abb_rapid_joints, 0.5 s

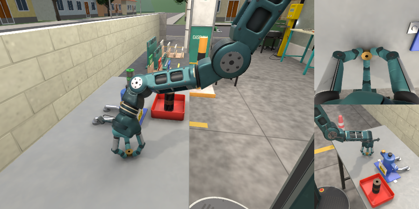R joints -30 14 61 40 -58 105, 394 250 17, 0 1 -100, -4 -100 -1, 24, tips 0 -20 153, 17 10 153, -19 11 153. Torso joints 839. Base. Camera 25 518 461, 57 -65 -49, -75 -66 1
MoveAbsJ [-29.8,13.9,60.7,40.5,-57.8,104.8], vmax, fine, tool0;
g_MoveTo 24.3;
Set_thumb [0.0,-20.2,152.9];
Set_index [17.1,9.9,153.3];
Set_middle [-18.5,10.7,153.1];
Set_torso [838.8];
Set_base [0.0,0.0,0.0];

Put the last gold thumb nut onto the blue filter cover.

MoveAbsJ [-29.2,11.8,68.4,38.6,-62.5,108.4], vmax, fine, tool0;
g_MoveTo 6.8;
Set_thumb [0.0,-10.5,148.4];
Set_index [4.4,2.5,146.7];
Set_middle [-7.2,3.5,146.6];
Set_base [0.1,0.0,0.0];
